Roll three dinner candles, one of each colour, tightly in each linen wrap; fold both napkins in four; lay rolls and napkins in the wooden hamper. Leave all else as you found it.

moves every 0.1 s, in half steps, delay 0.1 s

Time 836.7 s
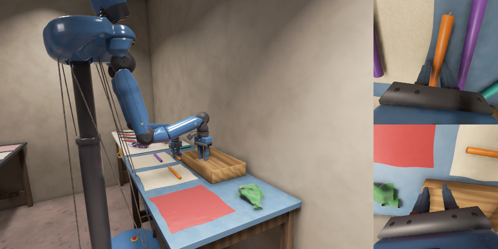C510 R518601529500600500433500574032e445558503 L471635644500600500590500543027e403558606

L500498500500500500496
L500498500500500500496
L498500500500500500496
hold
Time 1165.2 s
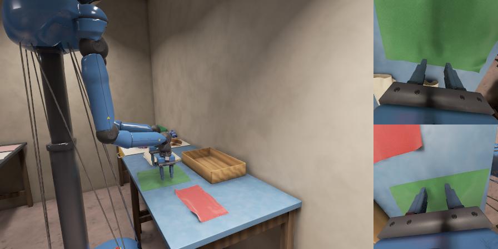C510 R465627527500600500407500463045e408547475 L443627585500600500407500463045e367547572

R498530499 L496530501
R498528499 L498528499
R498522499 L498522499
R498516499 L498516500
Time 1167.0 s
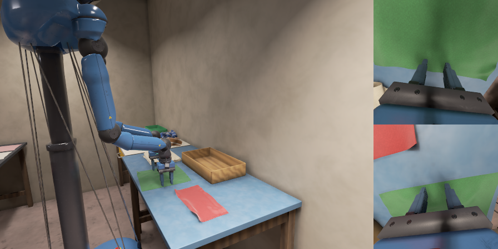C510 R465636526500600500407500463044e410547477 L442636585500600500407500463041e369547572

hold
hold
L498506500
R500506498500500500497
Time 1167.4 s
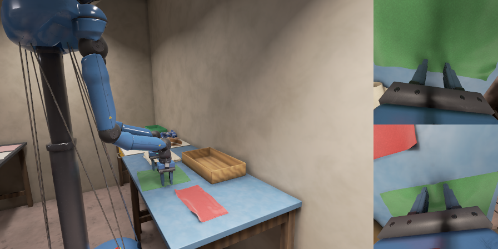C510 R465636527500600500407500463038e410547477 L442636585500600500407500463038e370547572

R500506498500500500490
hold
R500506500500500500509
L500504500
hold
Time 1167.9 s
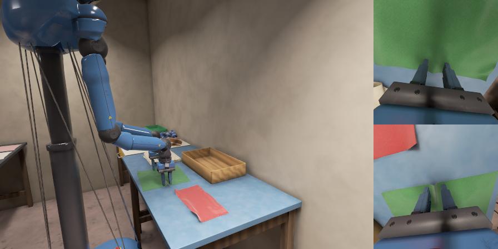C510 R465636526500600500407500463028e410547477 L442636585500600500407500463038e369547572

L500506500
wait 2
R498508500
hold
L500504500
R500506498
L500506500
hold
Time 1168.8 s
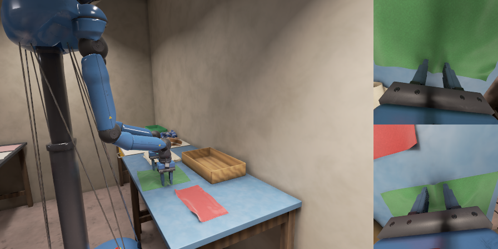C510 R465636527500600500407500463037e410547477 L442636585500600500407500463038e370547572

hold
R500508498
L500504500
hold
L500506500
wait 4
R498506499
L500504500
R500508498
hold
L500506500
hold
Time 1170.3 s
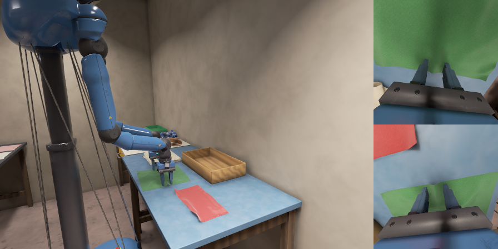C510 R465636527500600500407500463037e410547477 L442636585500600500407500463038e370547572

hold
hold
hold
hold
hold
L500504500
hold
L500506500
R500506498
hold
R500508500
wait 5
R500506498500500500494 L500504500498500500494
hold
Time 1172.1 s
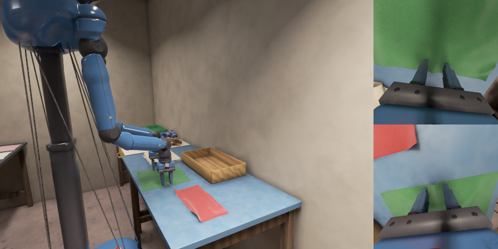C510 R465636527500600500407500463037e410547477 L442636585500600500407500463038e370547572

L500506500
R500508498 L498506499500500500497
hold
hold
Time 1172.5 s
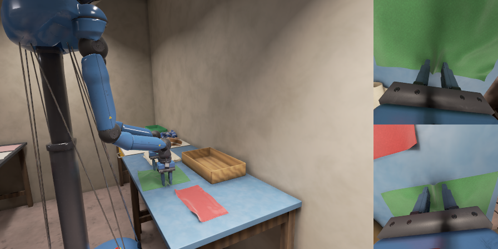C510 R465636527500600500407500463032e410547477 L442636585500600500407500463030e370547572

R500508500500500500494 L498506500500500500495
hold
R500506498500500500497
hold
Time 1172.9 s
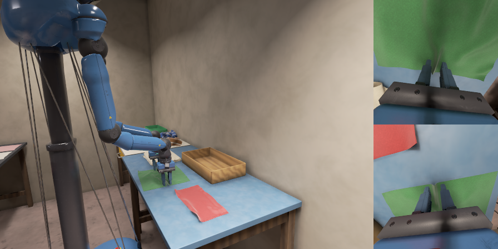C510 R465636527500600500407500463026e410547477 L442636585500600500407500463025e369547572

R500508500500500500496 L500506500498500500494
hold
hold
hold
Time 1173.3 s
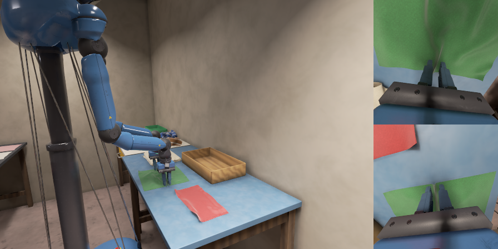C510 R465636527500600500407500462019e410547477 L442636585500600500407500463019e370547572

R500508500500500500494 L500506500500500502494
hold
R500506498500500500497 L500506500500500500500
hold
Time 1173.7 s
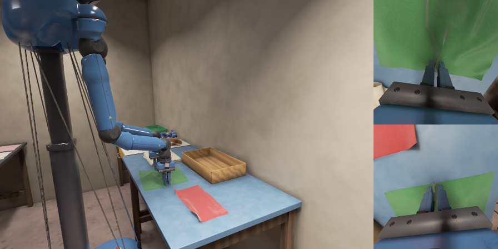C510 R465636527500600500407500462011e410547477 L442636585500600500407500463013e370547572

R500508500
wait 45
R500508500500500502497 L498506500500500500496
hold
L500506500498500500496
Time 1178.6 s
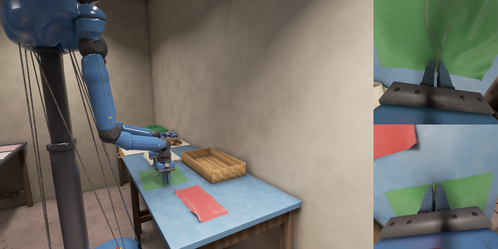C510 R465636527500600500407500462011e410547477 L442636585500600500407500463013e370547572

L500506500498500500504
R500506498500500500500 L500506500500500500507
R500508498
R500508498500500500497 L498506500500500500504
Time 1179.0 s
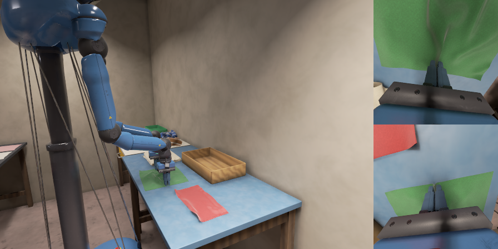C510 R465636527500600500407500462007e410547477 L442636585500600500407500463006e370547572

hold
L498504500500500502504
L498506500
R500508498500500500497
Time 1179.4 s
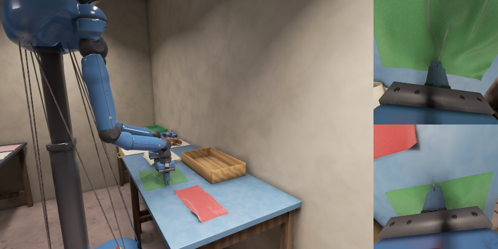C510 R465636527500600500407500462002e410547477 L442636585500600500407500463002e370547572

hold
hold
R500508498500500500504
hold
hold
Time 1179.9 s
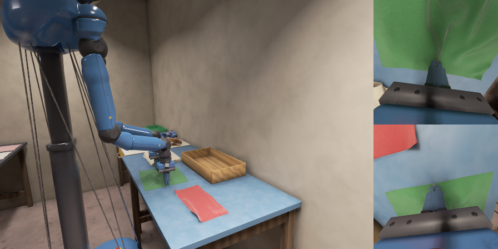C510 R465636527501600500407501462002e410547477 L442636585500600500407500463002e370547572

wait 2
R500504498 L498500500
R500498500 L500494500498500500500
R502484500 L502482501
R504472499500500502500 L504470501
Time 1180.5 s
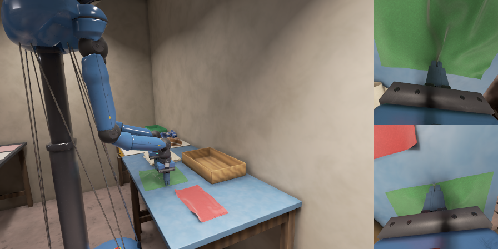C510 R465636527501600500407500462002e410547476 L442635585500600500407500463002e369547572

R504464499 L504462501
R504458501 L504458501
R506456501 L505458503
R509458502 L505458505
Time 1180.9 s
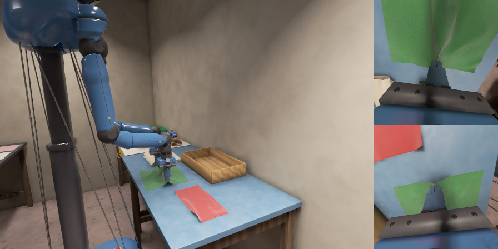C510 R466628527500600500407500462002e409547475 L443627585500600500407500463002e368547572

R511458504 L509458504500498498500
R514458505500500498500 L514460505
R516460507501500496500 L516462509501500498500
R520462508501500496500 L519462510503500495500
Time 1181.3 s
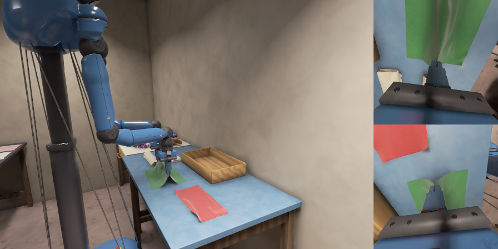C510 R468618527500600500407500462002e409547475 L445618586501600499408501462002e367547572

R522462507503500495500 L521462510503500493500
R523462509503500493500 L523462509503500493500
R523466509503500493500 L525464511503500493500
R527468510503500493500 L525466511503500493500
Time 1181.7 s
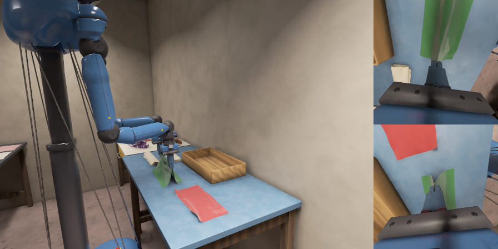C510 R473610529505600502407505462002e410547476 L450610589505600501408505462002e368547572

R531470511502500491500 L529470512504500493500
R534472513502500491500 L534474515504500493500
R536476514504500491500 L537478516504500491500
R537480516504500491500 L539480516504500489500
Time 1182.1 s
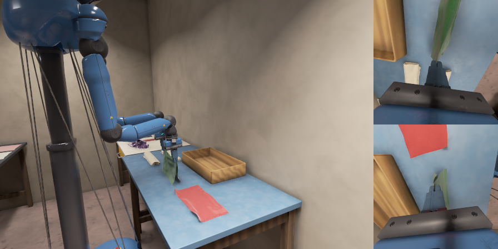C510 R479603532510599504408511463002e412546478 L456603591511599504408511462002e372547573

R535484517504500491500 L534482513504500491500
R529486512504500491500 L529484512504500493500
R522488507503500493500 L522488507503500493500
R514492505501500496500 L511494504501500496500
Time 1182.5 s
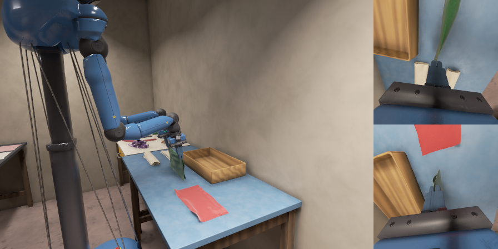C510 R487599535517598507409518463002e415546480 L464599594517598507409519463002e376546574

L505498503
hold
hold
hold
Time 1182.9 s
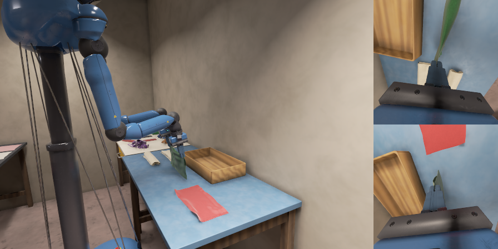C510 R489598535519598507409520463002e416546481 L466598595519598507409520463002e377546574

hold
hold
hold
hold
